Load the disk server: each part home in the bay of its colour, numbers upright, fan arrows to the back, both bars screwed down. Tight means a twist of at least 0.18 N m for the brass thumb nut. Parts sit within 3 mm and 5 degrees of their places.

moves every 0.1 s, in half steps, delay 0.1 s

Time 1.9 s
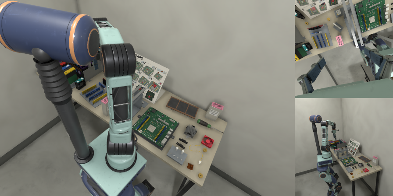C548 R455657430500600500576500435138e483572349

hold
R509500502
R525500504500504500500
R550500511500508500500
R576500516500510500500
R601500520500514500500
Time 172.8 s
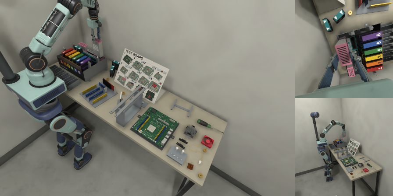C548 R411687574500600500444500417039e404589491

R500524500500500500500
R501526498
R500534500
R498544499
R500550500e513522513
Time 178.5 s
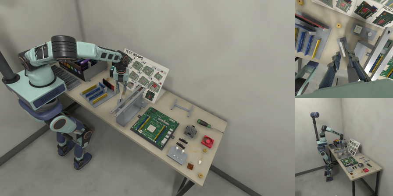C548 R474715459500600501600500499028e423601401

R499504502
hold
hold
hold
R498508503
R496516505500498500500
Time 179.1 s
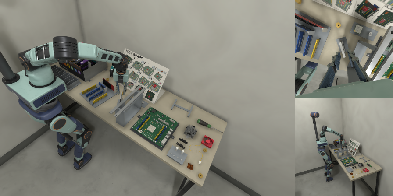C548 R474716459500600500600500499028e424602402

R495522506
R495524506
R496530505503500500500
R498534503
R500530500500500500500
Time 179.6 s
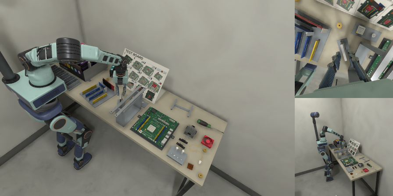C548 R472723460500600501600500500028e426604403

R502520501
R500508500
hold
R500500500
R500500500500500500472
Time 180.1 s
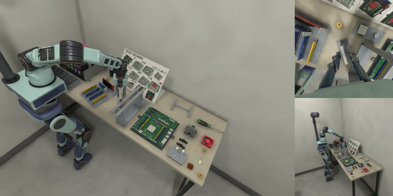C548 R472727460500600501600500500028e428607403

hold
hold
hold
hold
hold
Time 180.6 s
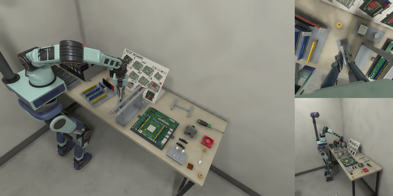C548 R472727460500600501600500500009e428607403

hold
hold
R500486500e495498493
R500466500e488486493
R500440500e477468494
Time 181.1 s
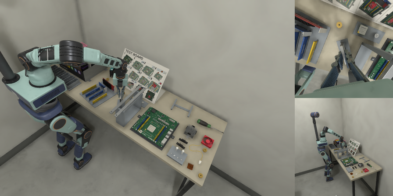C548 R472726460500600501600500500008e427606403

R502414501e467456494
R500392500500502500500e458448495
R498382503500508500500e454444500
R488386519499518502500e457444512
R475398539500526503500
